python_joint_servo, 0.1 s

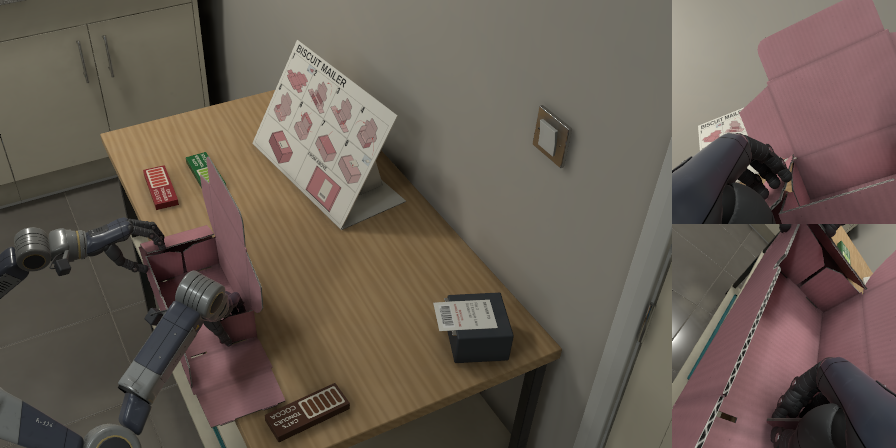R joints 25 63 -55 74 63 -82 -45, 587 -100 836, 18 -18 -97, 28 95 -13, 6, tips 13 40 124, 20 53 121, 4 70 123, -12 73 122, -28 74 109. L joints 30 2 -43 126 -8 -49 25, 510 123 908, 66 -23 -71, -75 -16 -64, 45, tips 16 -16 124, 21 -75 125, 4 -77 125, -12 -72 122, -28 -74 109. Torso joints 460. Base. Camera 299 -1198 2092, 33 68 -65, 90 -44 0
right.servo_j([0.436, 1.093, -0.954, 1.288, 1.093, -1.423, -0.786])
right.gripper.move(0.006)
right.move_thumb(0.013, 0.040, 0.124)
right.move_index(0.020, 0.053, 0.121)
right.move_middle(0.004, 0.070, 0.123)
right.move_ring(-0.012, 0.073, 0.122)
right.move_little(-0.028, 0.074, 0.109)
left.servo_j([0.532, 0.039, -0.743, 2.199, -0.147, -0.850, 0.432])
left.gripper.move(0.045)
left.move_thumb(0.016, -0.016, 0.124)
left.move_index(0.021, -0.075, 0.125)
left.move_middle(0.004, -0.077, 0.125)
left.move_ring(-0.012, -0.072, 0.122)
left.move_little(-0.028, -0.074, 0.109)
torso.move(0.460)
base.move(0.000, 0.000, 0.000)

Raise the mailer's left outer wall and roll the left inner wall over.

right.servo_j([0.438, 1.075, -0.964, 1.264, 1.089, -1.413, -0.808])
right.gripper.move(0.000)
right.move_thumb(0.015, 0.045, 0.123)
right.move_index(0.020, 0.045, 0.118)
right.move_middle(0.004, 0.071, 0.124)
right.move_little(-0.028, 0.075, 0.110)
left.servo_j([0.534, 0.056, -0.734, 2.193, -0.137, -0.877, 0.490])
left.gripper.move(0.043)
left.move_thumb(0.015, -0.017, 0.124)
left.move_index(0.021, -0.074, 0.125)
left.move_middle(0.004, -0.076, 0.125)
left.move_ring(-0.012, -0.071, 0.122)
left.move_little(-0.028, -0.072, 0.109)
torso.move(0.459)
